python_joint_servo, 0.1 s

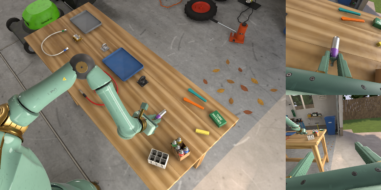R joints 13 45 43 98 -97 103 -93, 459 -450 223, 63 76 -14, 77 -62 13, 110. L joints -58 142 33 104 -155 78 109, 590 385 34, 51 53 -68, 72 -70 0, 20. Torso joints 253. Camera 617 -77 971, -8 53 -84, 100 3 -8
right.servo_j([0.220, 0.783, 0.745, 1.703, -1.701, 1.801, -1.624])
right.gripper.move(0.110)
left.servo_j([-1.012, 2.472, 0.576, 1.812, -2.712, 1.368, 1.895])
left.gripper.move(0.020)
torso.move(0.253)

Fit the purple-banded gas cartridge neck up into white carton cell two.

left.servo_j([-0.939, 2.437, 0.620, 1.826, -2.591, 1.369, 1.841])
left.gripper.move(0.000)
